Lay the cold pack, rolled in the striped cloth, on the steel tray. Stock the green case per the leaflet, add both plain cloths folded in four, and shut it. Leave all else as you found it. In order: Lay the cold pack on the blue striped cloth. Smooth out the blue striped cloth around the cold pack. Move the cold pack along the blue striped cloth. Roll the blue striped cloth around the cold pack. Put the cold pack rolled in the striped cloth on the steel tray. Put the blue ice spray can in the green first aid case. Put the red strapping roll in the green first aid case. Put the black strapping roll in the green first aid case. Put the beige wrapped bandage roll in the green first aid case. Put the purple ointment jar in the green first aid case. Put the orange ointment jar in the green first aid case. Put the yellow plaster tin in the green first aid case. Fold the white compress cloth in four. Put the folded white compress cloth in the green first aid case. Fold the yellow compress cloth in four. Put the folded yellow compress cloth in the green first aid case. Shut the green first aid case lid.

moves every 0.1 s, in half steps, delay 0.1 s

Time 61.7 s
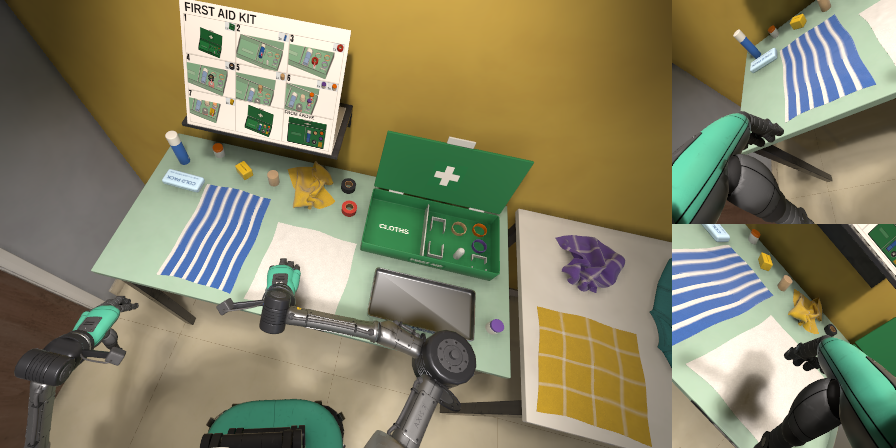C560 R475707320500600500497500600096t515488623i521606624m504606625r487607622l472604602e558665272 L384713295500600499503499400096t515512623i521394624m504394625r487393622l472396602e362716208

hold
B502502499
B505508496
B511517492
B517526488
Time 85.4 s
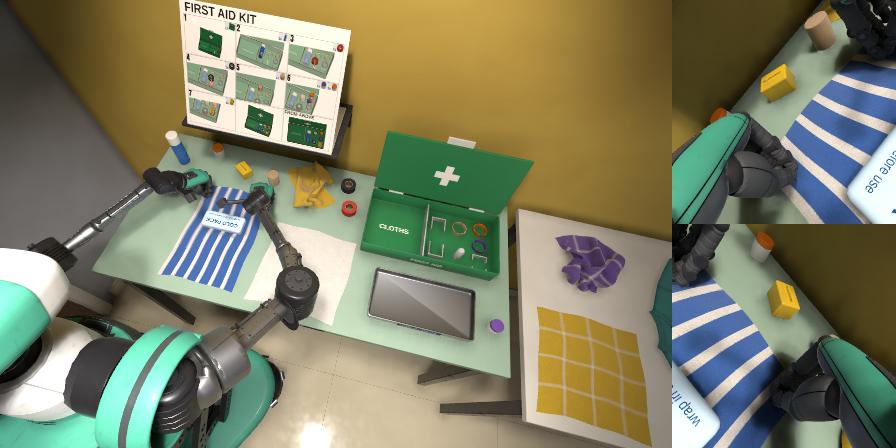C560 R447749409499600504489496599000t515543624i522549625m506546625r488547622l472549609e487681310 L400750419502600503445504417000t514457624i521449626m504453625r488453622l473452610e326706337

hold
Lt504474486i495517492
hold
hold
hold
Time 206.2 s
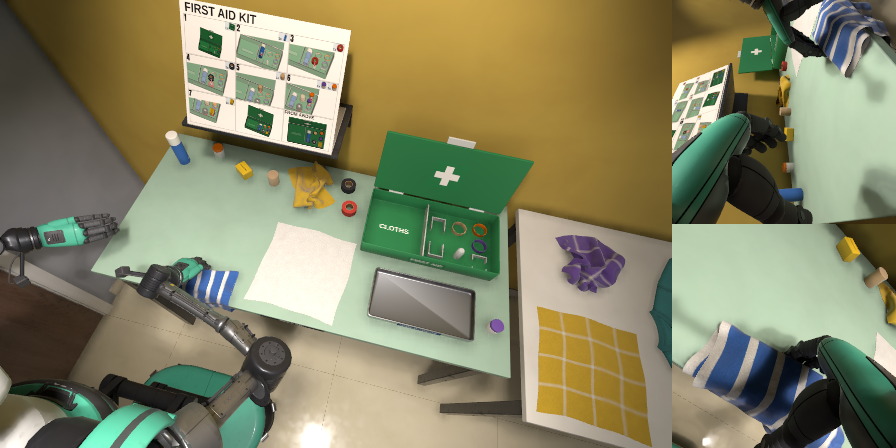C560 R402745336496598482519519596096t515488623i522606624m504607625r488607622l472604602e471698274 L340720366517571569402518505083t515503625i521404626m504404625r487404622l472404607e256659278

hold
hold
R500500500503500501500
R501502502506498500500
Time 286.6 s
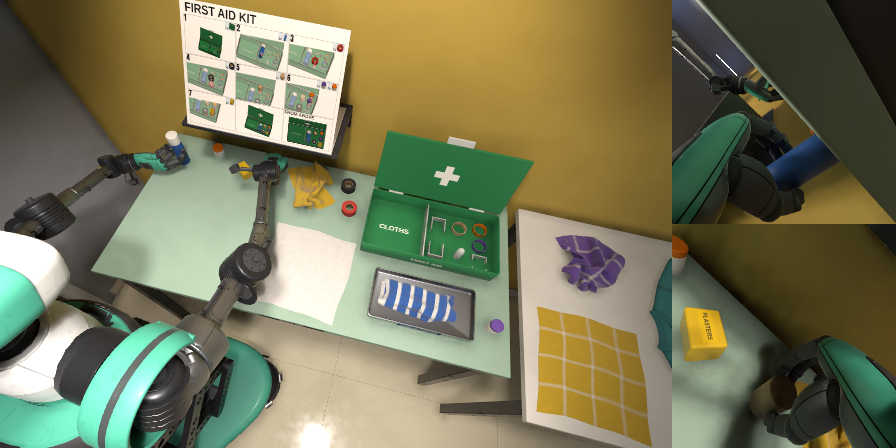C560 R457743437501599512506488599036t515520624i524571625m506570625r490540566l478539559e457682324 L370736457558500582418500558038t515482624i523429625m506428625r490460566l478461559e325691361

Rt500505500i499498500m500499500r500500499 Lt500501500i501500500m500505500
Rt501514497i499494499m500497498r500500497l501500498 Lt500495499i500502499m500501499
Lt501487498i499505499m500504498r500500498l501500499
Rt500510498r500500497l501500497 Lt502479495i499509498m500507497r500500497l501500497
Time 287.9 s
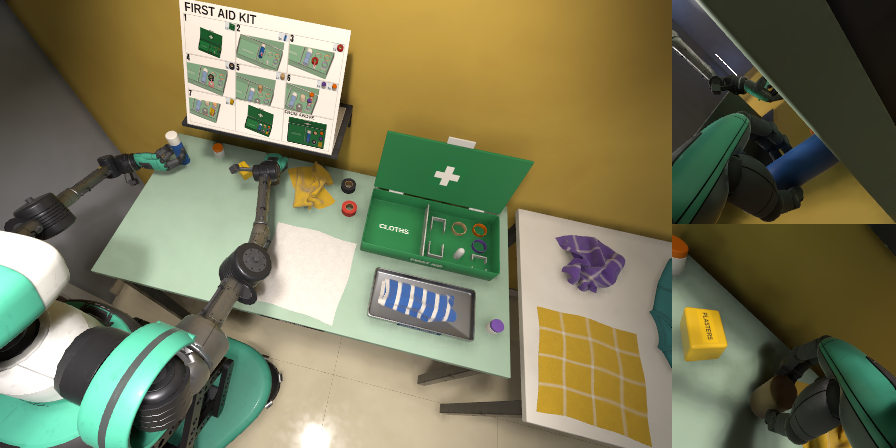C560 R457743437501599512506488599033t515522624i523571626m506569625r490541557l478541552e457682324 L370736457558500582418500558034t515479624i524430625m506430625r490459558l479460553e325691361

Rl500501499
Rr500501499 Lr500499499
Rt501518496r499501499
Rr499501499
Rt502519495i499491498r500502499 Lr499499499
Rm499491497
Rt502520495i499490498
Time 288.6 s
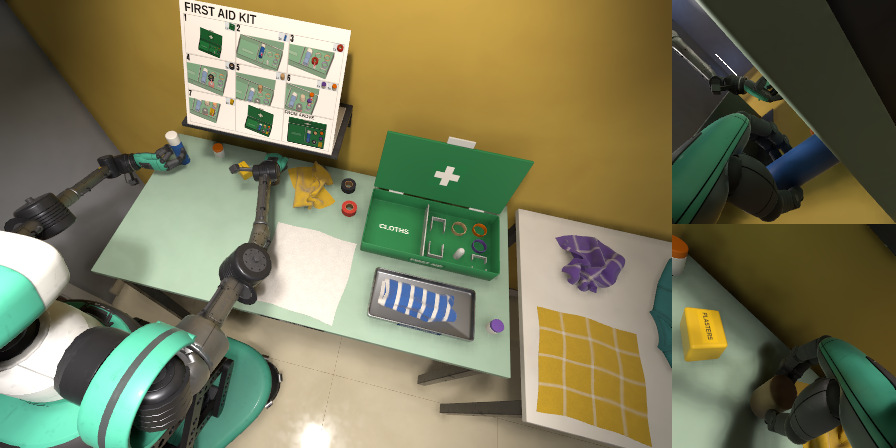C560 R457743437501599512506488599033t515522624i523570625m506569625r490542556l478542551e457682324 L370736457558500582418500558034t515479624i524430625m506430625r490458557l478459551e325691361

hold
hold
R499490496501498502500 L496492501498498501500e445512486
R499482492 L494478496496496501500
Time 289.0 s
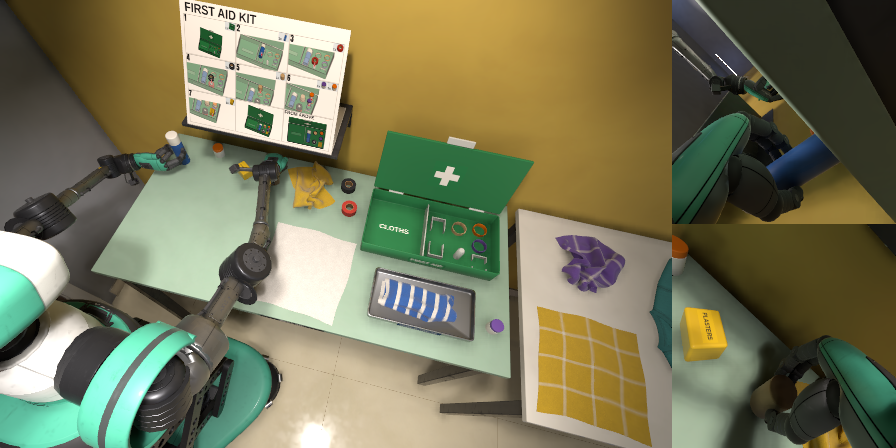C560 R457743437501599512506488599033t515522624i524570625m506569625r490543556l478542551e458683324 L370736457558500582418500558034t515479624i524430625m506430625r490458556l478458551e321692360

R500474487500500500500 L490462482495492504500
R498466482 L490448476493488504500
R499464477 L491448473491484505500
R501472472500502500500e542502476 L497456472490480503500
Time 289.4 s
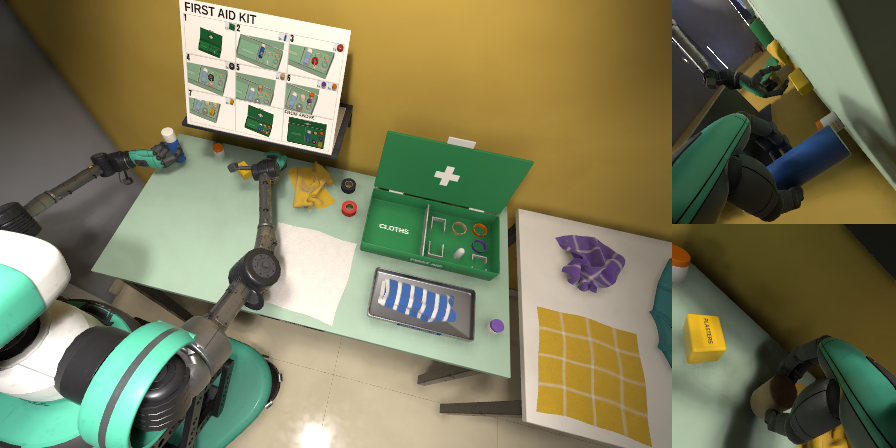C560 R457737434501599512506487599033t515522624i524570625m505569625r490543556l478542551e465685319 L368728454551506586414500551034t515480624i524430625m506430625r490458556l478458551e297691351

R503480470 L499464471490476501500
R502482468498504501500 L501468472488476502500
R502484468499504503500 L503470472488476502500
R502484468 L506472473490476501500t500480495r500499500l500500499
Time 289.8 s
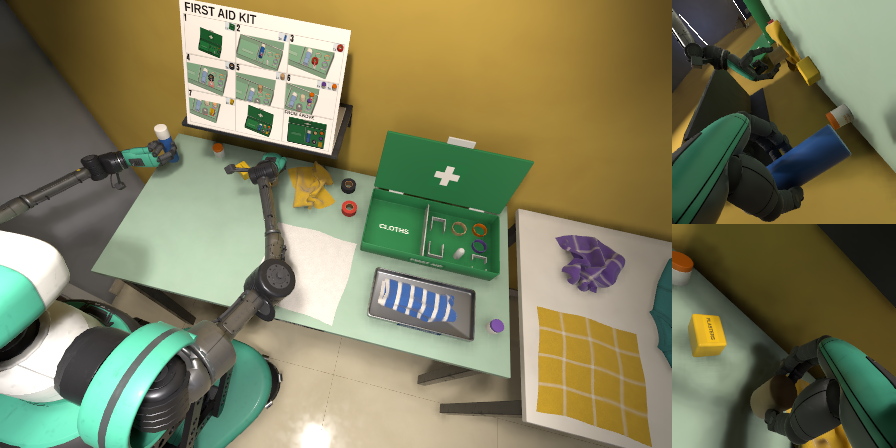C560 R457733429501599512508488599033t515522624i524570625m505569625r490543556l478542551e472685315 L367722449537514592407501538034t515480624i524430625m506430625r490458556l478458551e287688346

R503488465500502500500 L508474472490474501500
R503488463500504500500 L508476474490474501500
R503490463498504501500 L508480474490474501500
R503490463498504501500 L510484473488476502500
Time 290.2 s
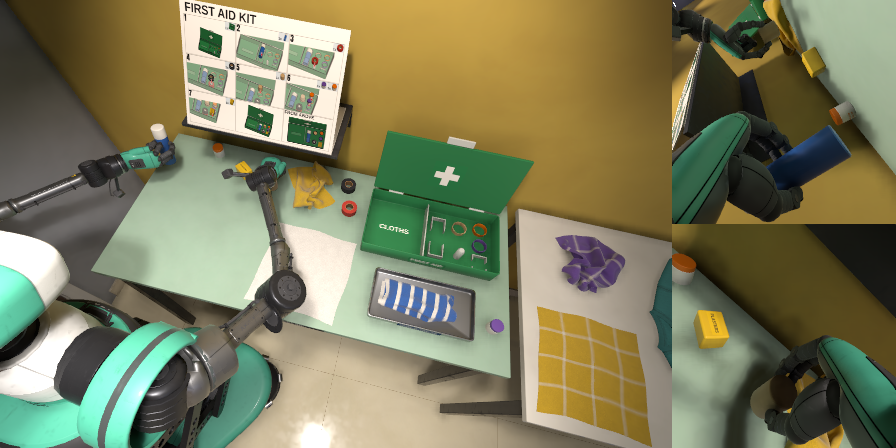C560 R458730420501599513511487599033t515522624i524570625m505569625r490543556l478542551e480688308 L368717443517522596401502517034t514480624i524431625m506430625r490457556l478458551e281685341

R503492465 L511484475489474504500
R505492465500502500500 L511486477490474503500
R507490464500504500500 L513490475488476502500
R505490463498504501500 L511492475485480501500
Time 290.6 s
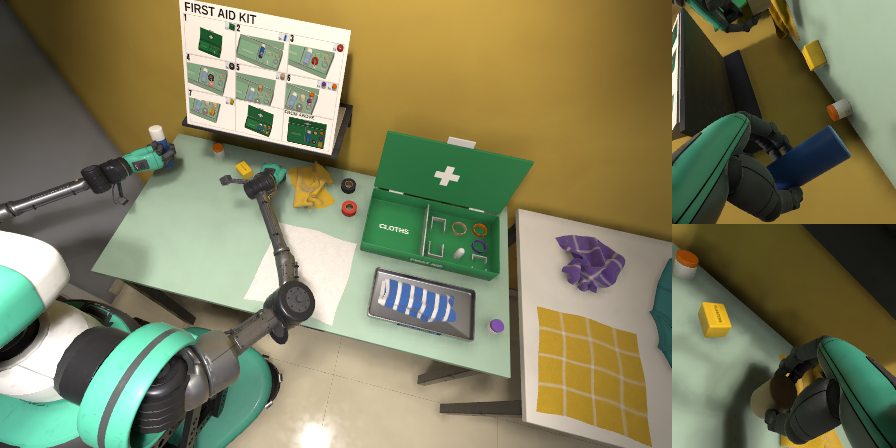C560 R459728413501599513513487598033t515522624i524570625m505569625r490543556l478542551e485689301 L370714438498531595400501498034t514480624i524431625m506430625r490457556l478458551e281685341

R503490463498504501500 L511494475482488502500
R503490465500504500500 L511496477475498502500
R505490465500504500500 L510494478473502501500
R505490465e522492476 L510494478473504501500
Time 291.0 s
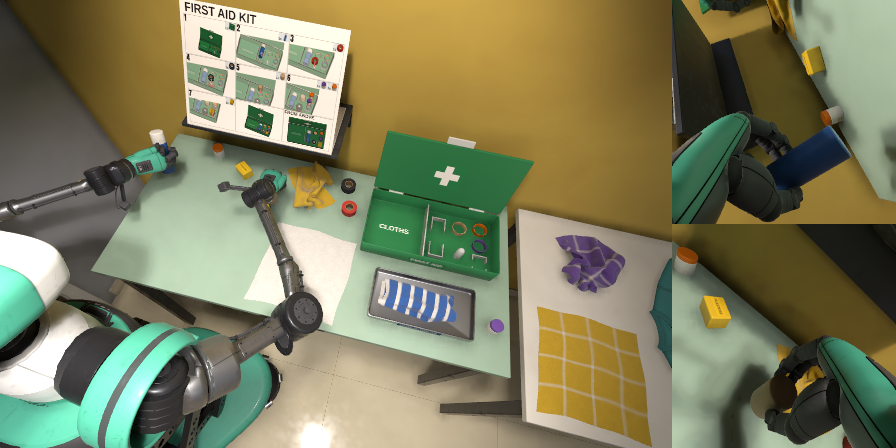C560 R460726405501599513516487598033t515522624i524570625m505569625r490543556l478542551e489689296 L372714433491545589400499491034t514480624i524431625m506430625r490457556l478458551e281681344

R505490465498504501500 L515494476472506499500
R507490464t501520495 L515494476470504499500
R507490464500504500500 L516496478470504499500
R507492462500504500500 L518496477470504499500
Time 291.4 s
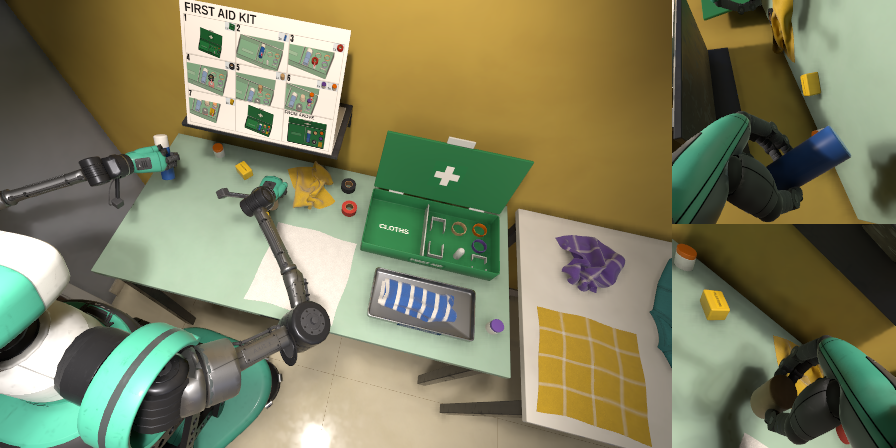C560 R461724398502599512519488597033t515522624i524570625m505569625r490543556l478542551e493688290 L375714427494562578400498494034t514480624i524431625m506430625r490457556l478458551e282677347

R505490463498504501500 L520496477473504501500
R507490464498504501500 L522494476473504501500t502480496i499510498
R507490464500504500500 L524496477472504499500
R507492464500504500500 L524496477470504499500
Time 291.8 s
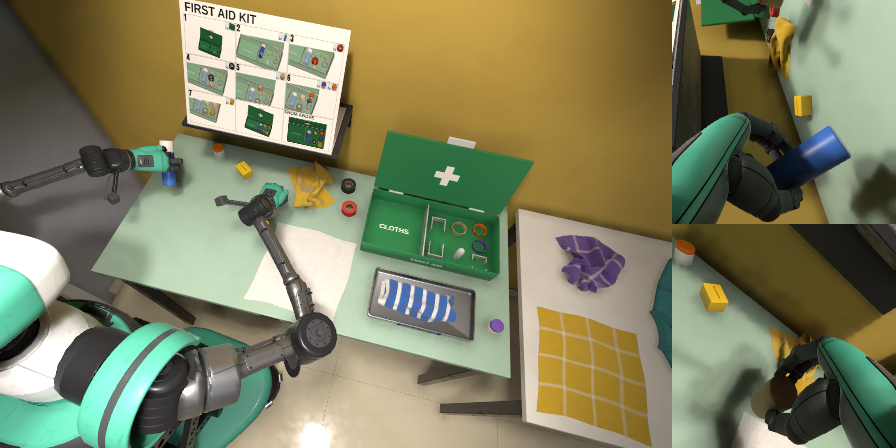C560 R462722391502599512521488597033t515522624i524570625m505569625r490543556l478542551e495687285 L379714422496575566400497497034t514480624i524431625m506430625r490457556l478458551e284676350

R507492462 L525496475470506499500
R509492463498504501500 L526496477473504501500
R509492463 L528498476473504501500
R507492462499504498500 L528498476472504499500
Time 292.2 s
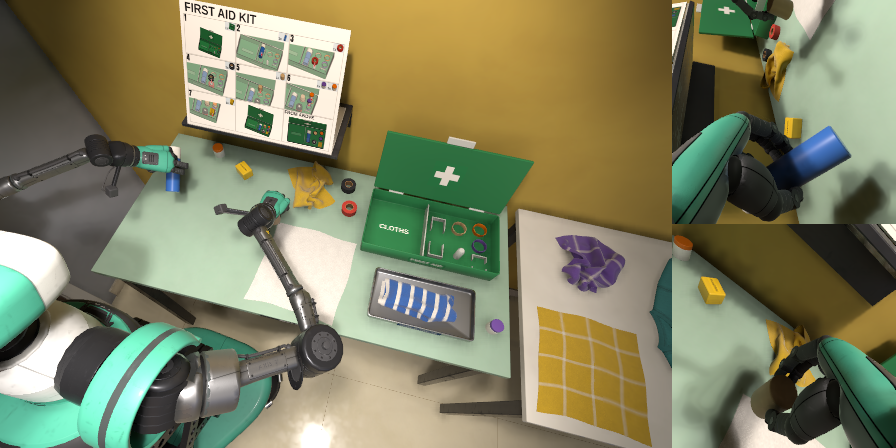C560 R464720382502599512525488596033t515522624i524570625m505569625r490543556l478542551e499685277 L385714416498588547400497502034t514480624i524431625m506430625r490457556l478458551e291676355

R507492462499504498500 L530498477470504499500
R508492461500504500500 L530498477471504501500
R511494463498504501500 L532498477473504501500
R509494463498504501500 L532500477472504499500e535500518
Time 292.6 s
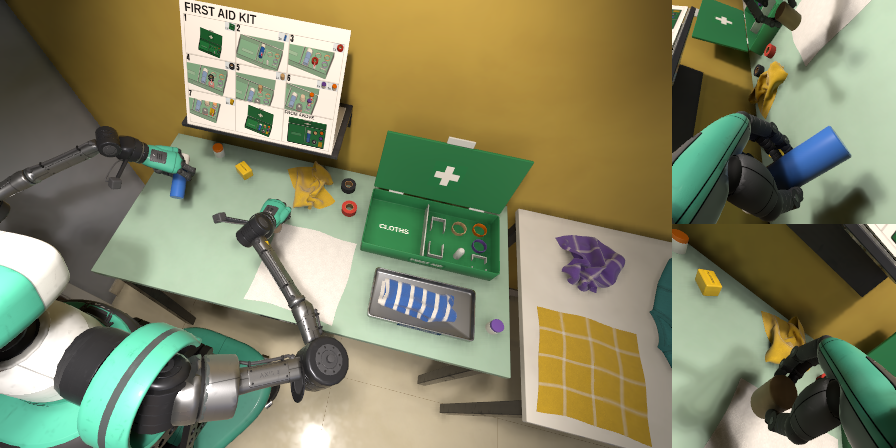C560 R466719375503599512527487595033t515522624i524570625m505569625r490543556l478542551e501683272 L391714411499596529400498505034t514480624i524431625m506430625r490457556l478458551e297677358

R508494461500504500500 L534500476472504499500e538500519
R508492461500504500500 L534500476473504501500e542502518
R508494466 L531500479475504500500
R507496477500502500500 L523498486483502499500
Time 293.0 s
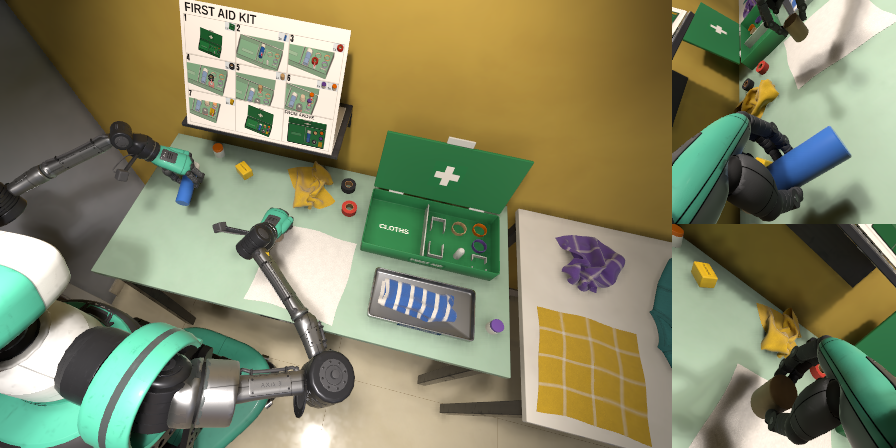C560 R468717366503599512530487595033t515522624i524570625m505569625r490543556l478542551e504678263 L399714405500600507400500509034t514480624i524431625m506430625r490457556l478458551e307678362

R504498486 L514500491491500499500
hold
R500498500498500501500 L500500500498500501500
hold
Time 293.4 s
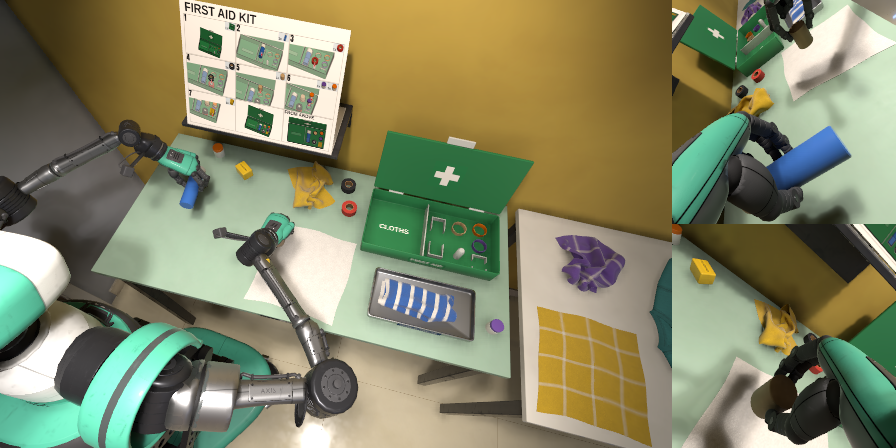C560 R469717363503599512531487594033t515522624i524570625m505569625r490543556l478542551e505677261 L401714403501600500400501509034t514480624i524431625m506430625r490457556l478458551e309678363

hold
hold
R499500498 B501495499
B503488498
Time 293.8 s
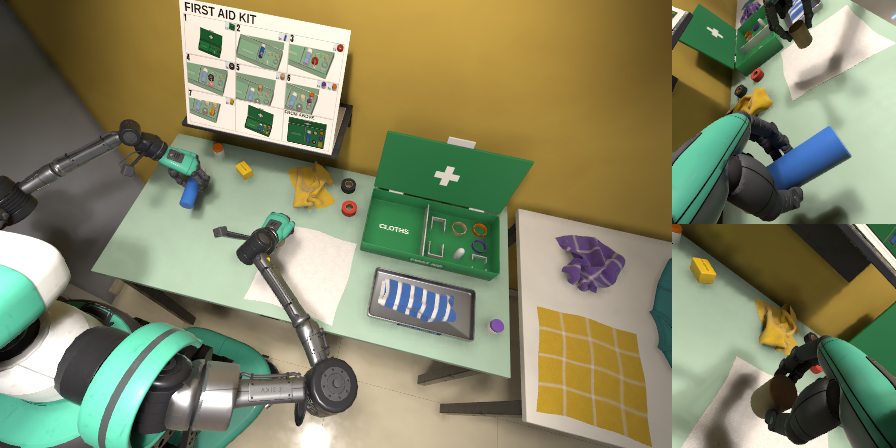C560 R469717364503599511531488594033t515522624i524570625m505569625r490543556l478542551e505677262 L401715403500600500400500509034t514480624i524431625m506430625r490457556l478458551e309678363

B504481498
B505475497
B506468496
B508462495
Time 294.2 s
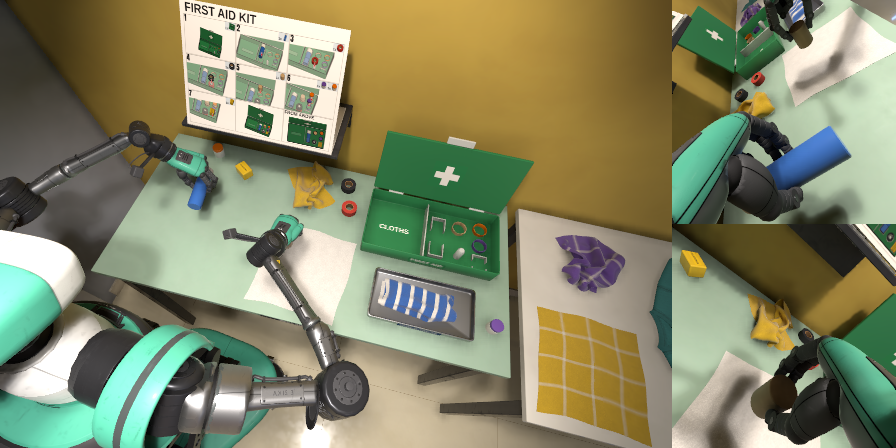C560 R479717362504599511532488594033t515522624i524570625m505569625r490543556l478542551e516677259 L411715402501600500401501510034t514480624i524431625m506430625r490457556l478458551e321678362

B509456495
Lt503479495i498511497m500509497 B510451494
B511446494
B512441493
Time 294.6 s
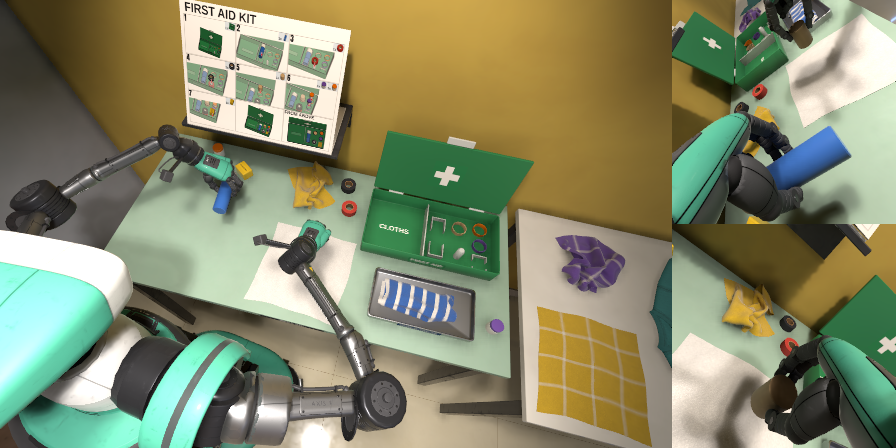C560 R500717357504599511533488594033t515522624i524570625m505569625r490543556l478542551e536677253 L433715398501600500401501512034t515480624i523431625m506430625r490457556l478458551e343678360

B512437492
B512434492
Rt501519495i499489497m501491497 B513431492
B514429492
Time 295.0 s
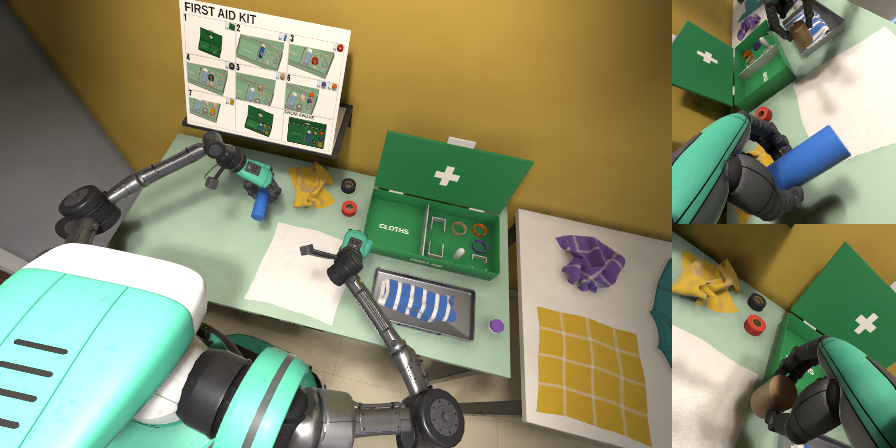C560 R529717350504599511535488593033t515522624i524570625m506569625r490543556l478542551e564677245 L463715392500600500401500514034t515480624i523431625m506431625r490457556l478458551e373678356

B515428491
B514428491
B514428491
B514428491
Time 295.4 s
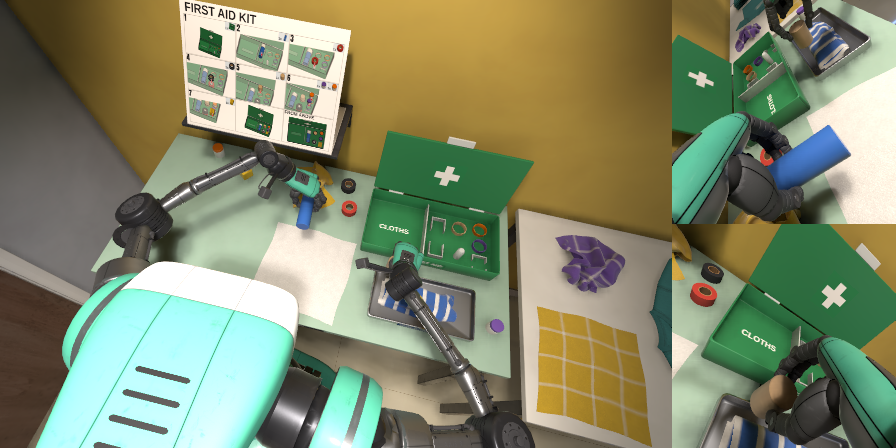C560 R562717341504599511538488592033t514522624i524570625m507569625r490543556l478542551e594677235 L498715386500600500401500517034t515480624i523431625m506431625r490457556l478458551e407678352

B514429492
B513431492
Rt503520495 B513433492
B513436492
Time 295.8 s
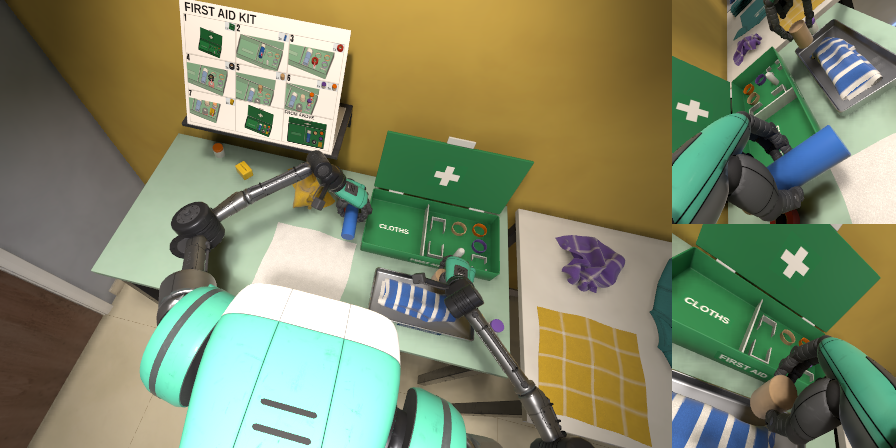C560 R594717332504599511540488591033t514522624i524570625m507569625r490543556l478542551e623677225 L531715378500600500402500519034t515480624i523431625m506431625r490457556l478458551e438678346

Lt501479495 B512441493
B511445493
B510450494
B509455495
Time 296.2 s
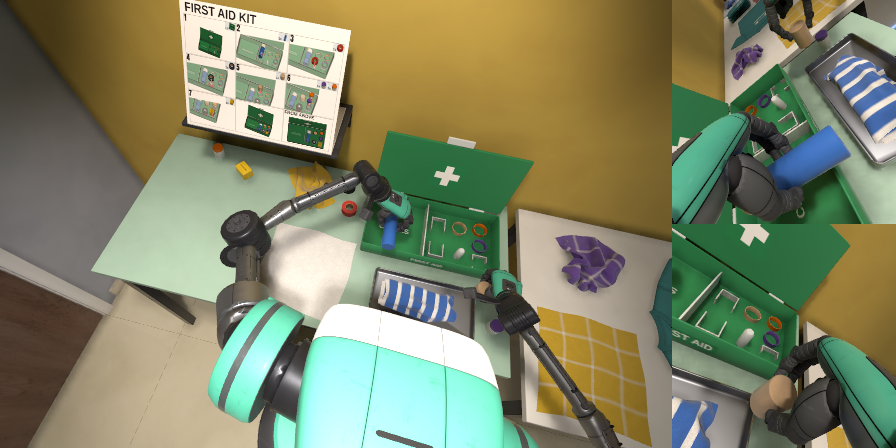C560 R621717323504599511542488590033t515521624i524570625m507569625r490543556l478542551e646677217 L558715371500600500402500521034t514480624i523431625m506430625r490457556l478458551e464678341

B508461495
B506466496
B505473497
L496498499 B504480498
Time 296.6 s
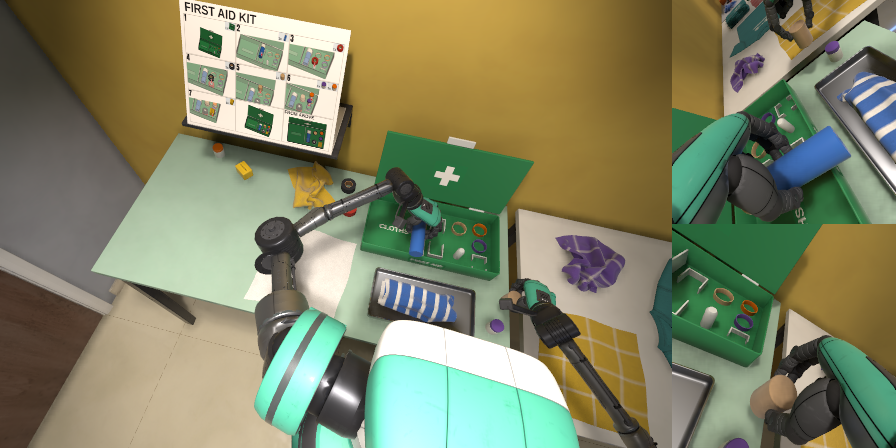C560 R638717317504599511543488590033t515521624i524570625m507569625r490543556l478542551e660677211 L576715366500600500403500522034t514480624i523431625m506430625r490457556l478458551e480678338

B503487498
B501493499
hold
hold
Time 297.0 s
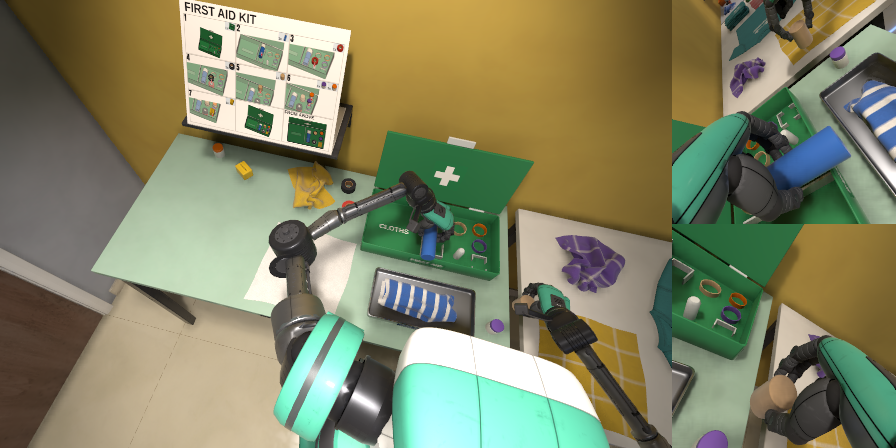C560 R643717316505599511543488589033t515521624i524570625m507569625r490543556l478542551e664677210 L581715364500600500403500523034t514480624i523431625m506430625r490457556l478458551e484678337

hold
hold
hold
L506498504
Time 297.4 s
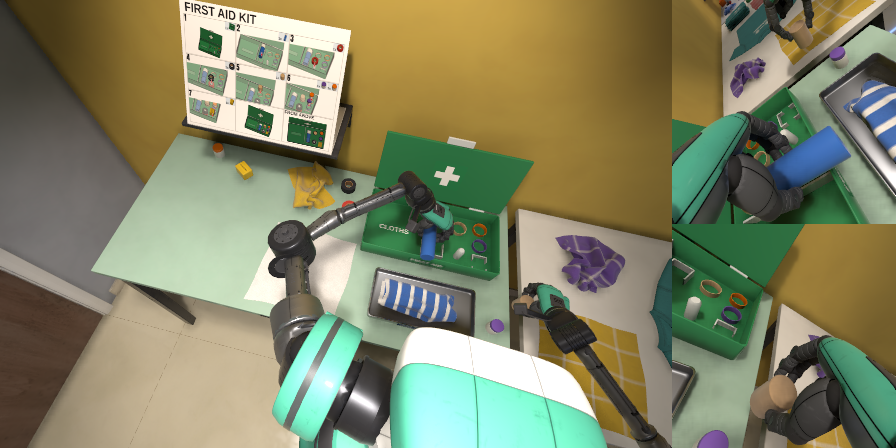C560 R642717316505599511543488589033t515521624i524570625m507569625r490543556l478542551e664677210 L581715364500600500403500523034t514480624i523431625m506430625r490457556l478458551e484678337

L514500510
L525502519
Rt503520495 L536506526
L540508531
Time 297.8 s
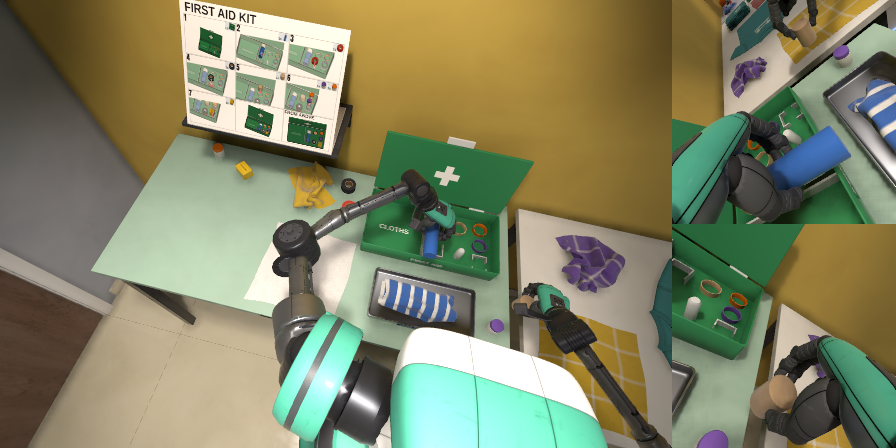C560 R642717316505599511543488589033t515521624i524570625m507569625r490543556l478542551e664677210 L585715367500600499403500523034t514480624i523431625m506430625r490457556l478458551e490678338

L537512530
L533514529
L530516528
L528520527
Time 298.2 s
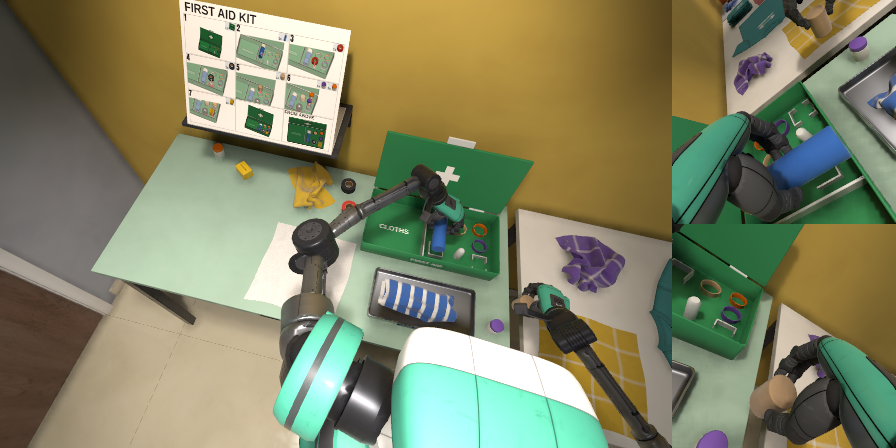C560 R642717316505599511543488589033t516521624i524570625m507569625r490543556l478542551e664677210 L592718373500600499403500523034t514480624i523431625m506430625r490457556l478458551e498678338

L525526525
L523532526
L523534524
L516526516
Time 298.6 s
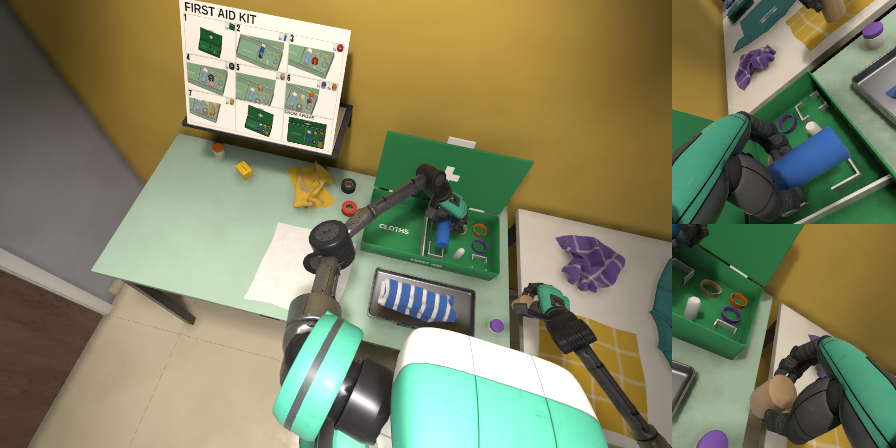C560 R642717316505599511543488589033t516521624i524570625m507569625r490543556l478542551e664677210 L598725379500600499403500523034t514480624i523431625m506430625r490457556l478458551e511678337

L507516508503500501500
L501508504
Li500510497
hold
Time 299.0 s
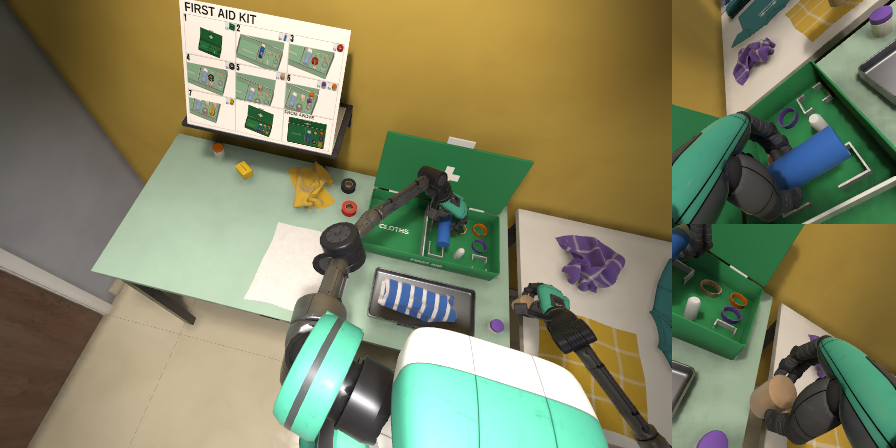C560 R642717316505599511543488589033t516521624i524570625m507569625r490543556l478542551e664677210 L599728381500600500403500523034t514480624i523431625m506430625r490457556l478458551e513678336

hold
hold
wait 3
L501502497
L501506497
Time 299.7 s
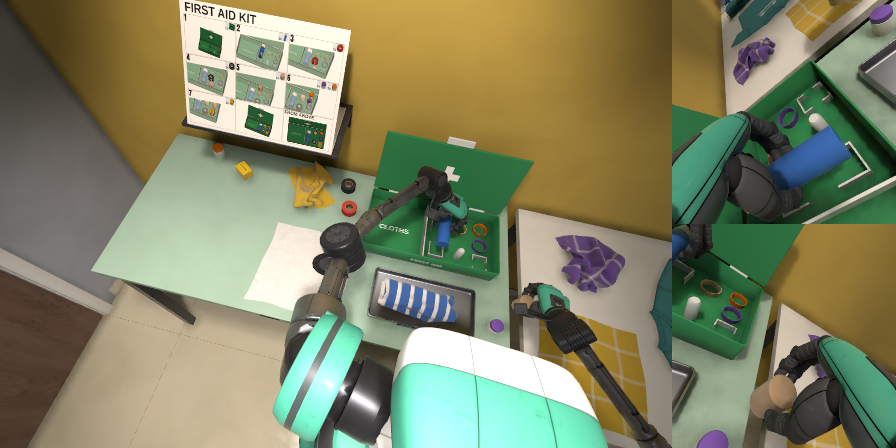C560 R642717316505599511543488589033t516521624i524570625m507569625r490543556l478542551e664677210 L599728381500600500403500523034t514480624i524431625m506430625r490457556l478458551e513678336

L499516498499502498500
L499526498
L499530498
L500530500
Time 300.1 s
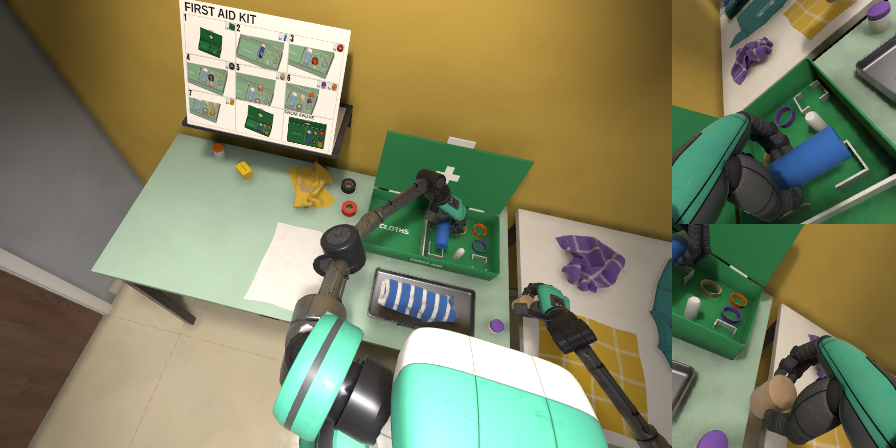C560 R642717316505599511543488589033t516521624i524570625m507569625r490543556l478542551e664677210 L600733381500600500403500524034t514480624i524431625m506430625r490457556l478458551e514680335

L500530500
L500528500
L499520498
L499512498
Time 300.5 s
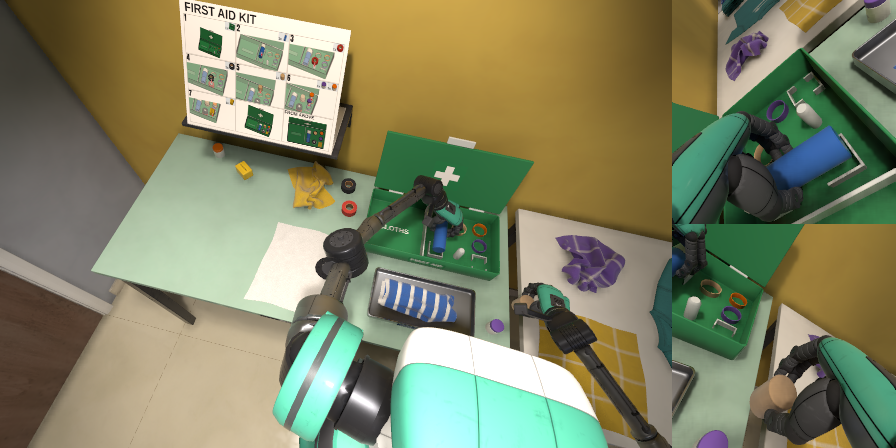C560 R642717316505599511543488589033t516521624i524570625m507569625r490543556l478542551e664677210 L600739381500600500403500524034t514480624i524431625m506430625r490457556l478458551e516682334

L500504500
hold
L500498500t503479495i498510498
hold
